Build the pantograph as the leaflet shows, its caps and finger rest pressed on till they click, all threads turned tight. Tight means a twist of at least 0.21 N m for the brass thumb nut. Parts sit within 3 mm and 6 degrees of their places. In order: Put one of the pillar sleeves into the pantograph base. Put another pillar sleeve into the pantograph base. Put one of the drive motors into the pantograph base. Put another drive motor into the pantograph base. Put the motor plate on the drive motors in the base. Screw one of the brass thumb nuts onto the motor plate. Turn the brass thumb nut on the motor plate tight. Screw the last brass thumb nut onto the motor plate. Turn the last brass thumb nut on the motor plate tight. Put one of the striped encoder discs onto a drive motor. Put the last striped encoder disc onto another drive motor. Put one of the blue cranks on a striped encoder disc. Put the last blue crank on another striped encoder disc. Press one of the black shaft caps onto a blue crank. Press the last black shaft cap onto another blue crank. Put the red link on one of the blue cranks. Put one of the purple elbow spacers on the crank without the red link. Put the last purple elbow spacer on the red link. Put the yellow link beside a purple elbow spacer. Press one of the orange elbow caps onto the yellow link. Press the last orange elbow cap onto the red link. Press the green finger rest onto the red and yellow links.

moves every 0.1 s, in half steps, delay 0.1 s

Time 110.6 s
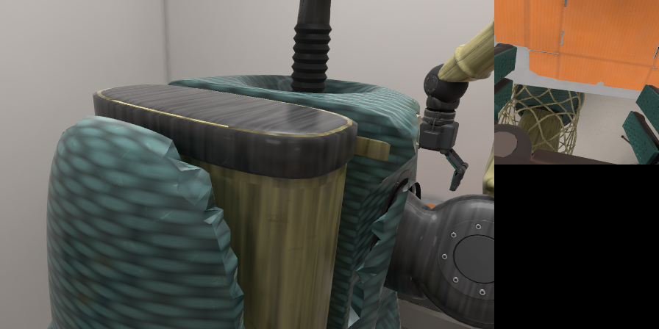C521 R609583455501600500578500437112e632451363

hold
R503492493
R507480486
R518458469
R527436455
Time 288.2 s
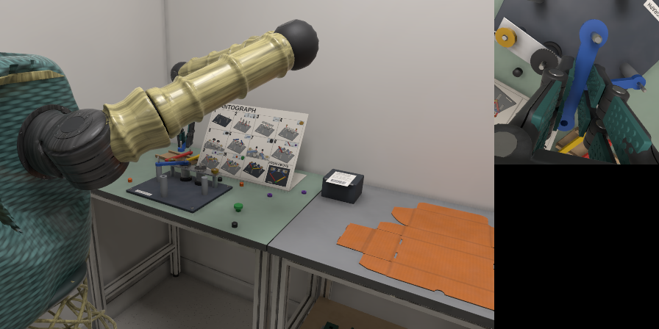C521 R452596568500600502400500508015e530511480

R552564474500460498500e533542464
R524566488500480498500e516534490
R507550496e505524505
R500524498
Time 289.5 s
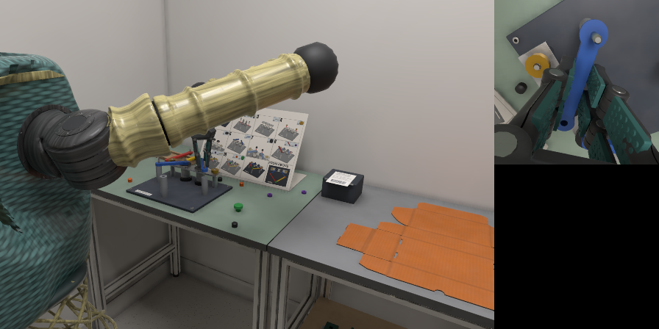C521 R465612561500600501403500476015e538521471

R498508500
R500508500
R500510500
R498510500
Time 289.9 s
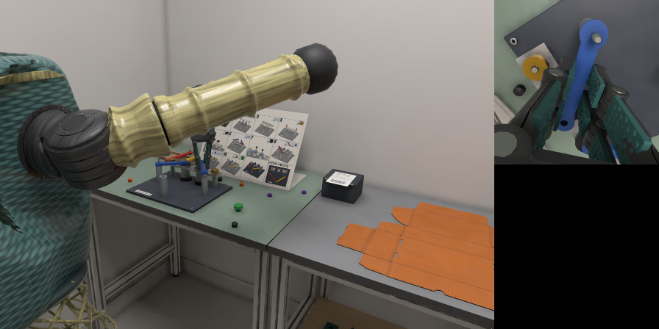C521 R465614562500600501403501476015e538522472

R498508500
R500508500
R500510498
R500510498
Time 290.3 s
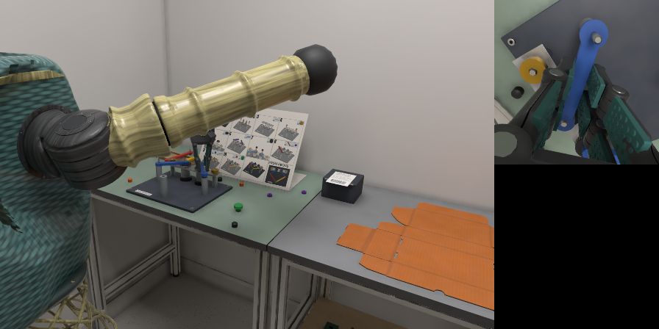C521 R465616562500600501403501476015e538523473

R498510500
hold
R500500500
R500498500
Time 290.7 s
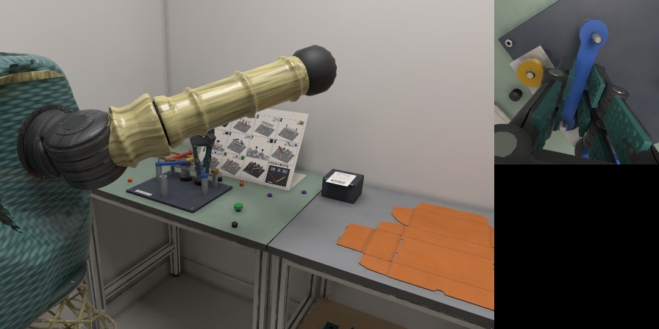C521 R465617562500600501403501476015e538523473

hold
hold
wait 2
R500500500500500500513
hold
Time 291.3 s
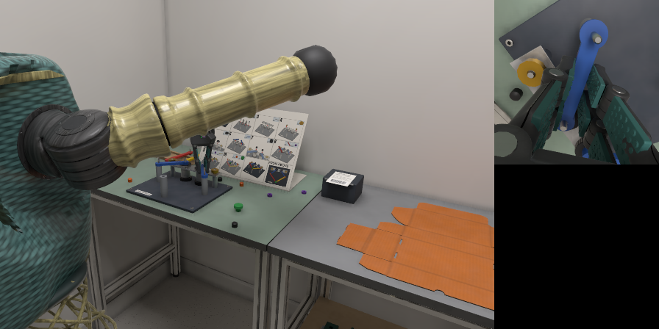C521 R465617562500600501403501476015e538523473

hold
hold
hold
hold
R498480500
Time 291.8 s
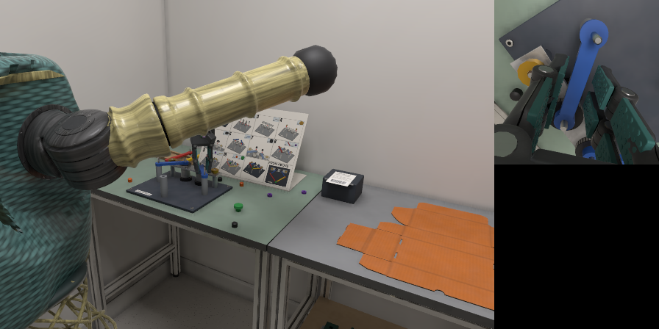C521 R465617562500600501403500476028e538523473

R499458496500502500500
R506438482500518500500
R516432463500534500508e512474446
R534452431500550500500e524490417
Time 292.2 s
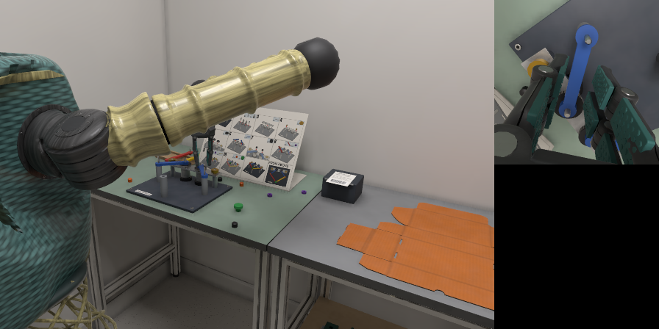C521 R466607559500600502401500485028e539519469

R547484401498562500500e535508390
R554510385498566500500e537522375
R555526381498566500500e536536367
R554532383498566500500e529548364
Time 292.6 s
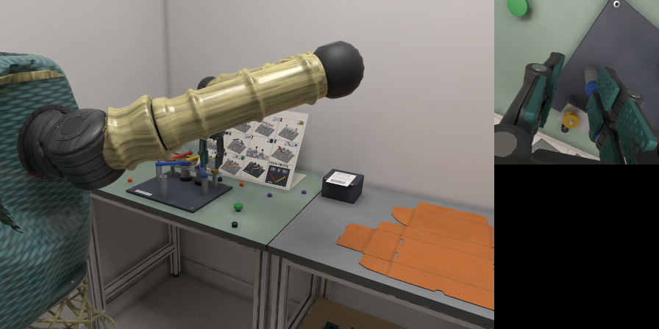C521 R476605538500600502404500529036e545520446

R554534383498566500500e522562360
R553534388498564498500e515570359
R549538392498560498500
R543554402498554498500
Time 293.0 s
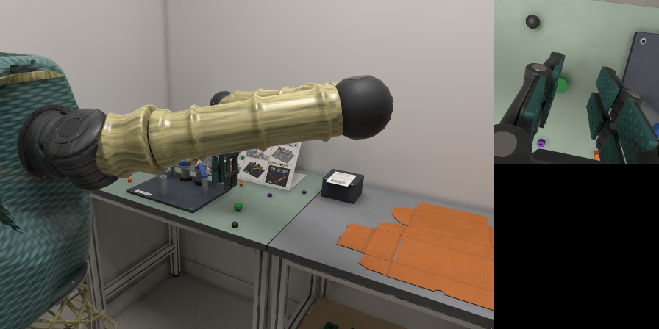C521 R488612513501600502429499571036e550533416

R538570415498546500500
R525568445498530500500
R509554477
R501530496
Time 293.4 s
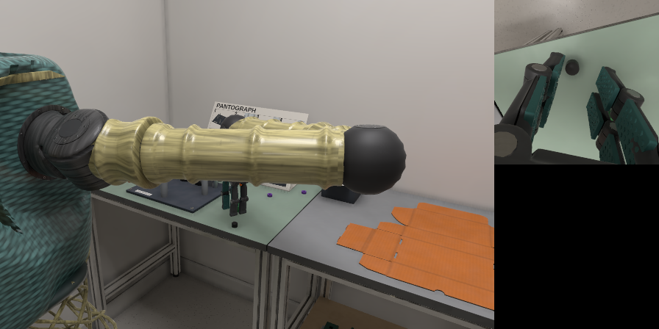C521 R495626498500600501451499587036e549549392

R498510498
R498500498
hold
hold
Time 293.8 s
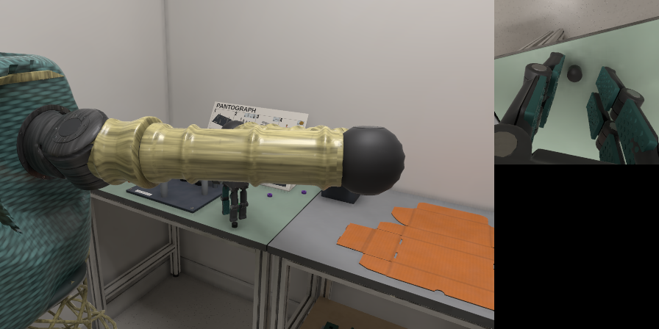C521 R495628497501600501451500587036e549550392

hold
hold
R498500500
R498500502
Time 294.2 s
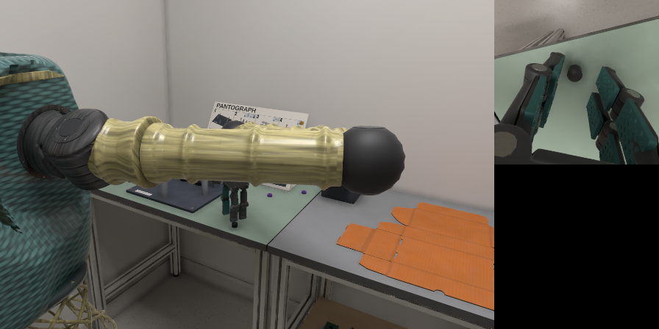C521 R495628498501600501451500587036e549550392

hold
R498498500
hold
R500502500
R502508500
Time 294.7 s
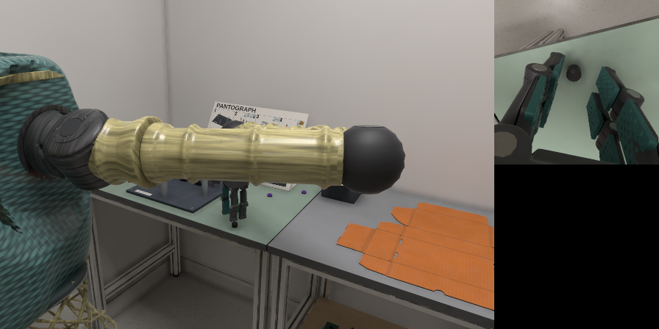C521 R495628498501600501451500587036e549550392

R503516497500502500500
R502526500
R500530500500502500500
R498524500
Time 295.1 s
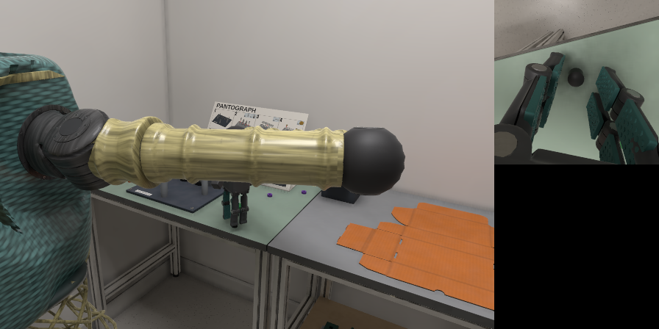C521 R495632497501600501452500588036e549550393

R498514500
hold
R500500500
R500500500500500500464
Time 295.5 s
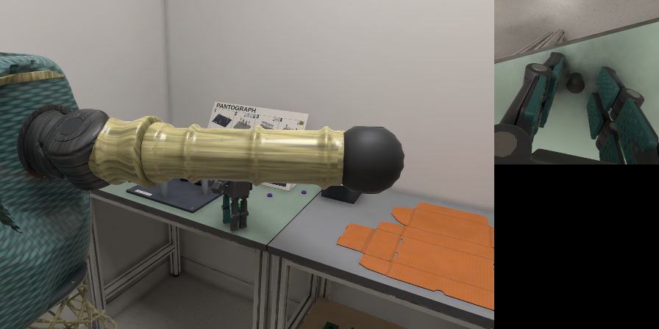C521 R495636498501600500453500588036e549550394

hold
hold
R498498500
hold
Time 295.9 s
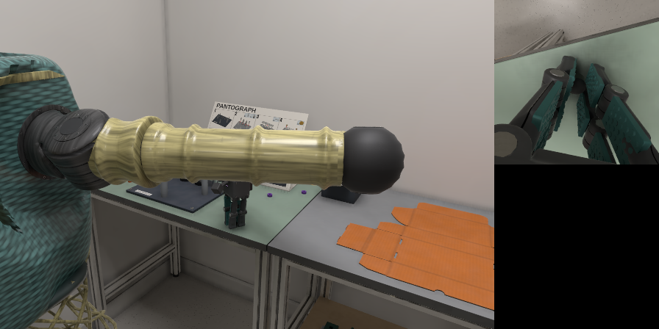C521 R495636498501600500453500588014e549550394

hold
R498480500
R497458507
R486436530
R474420557e509442574
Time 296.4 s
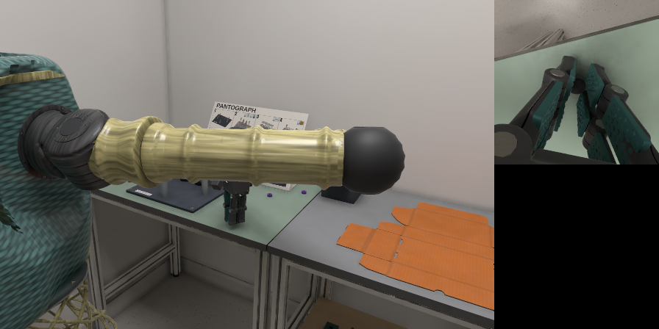C521 R495631498501600501453500588014e549550393

R462426585e508424615
R455442598
R452454607
R450458614
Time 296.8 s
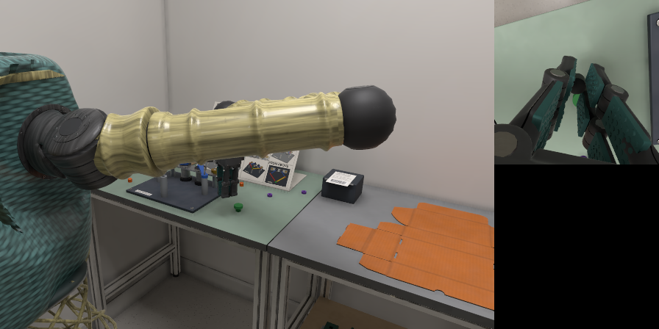C521 R488616514501600500453501588014e551534415

R448462616e476440637
R446460617502500500500e468450632
R448460614e462454623
R448462616e457458618
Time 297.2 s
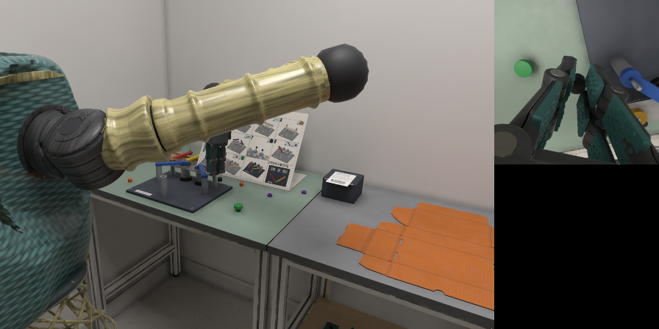C521 R477607539501600500453501588014e545520445

R449468618e452468615
R450478616e451478610
R458506594
R470536566
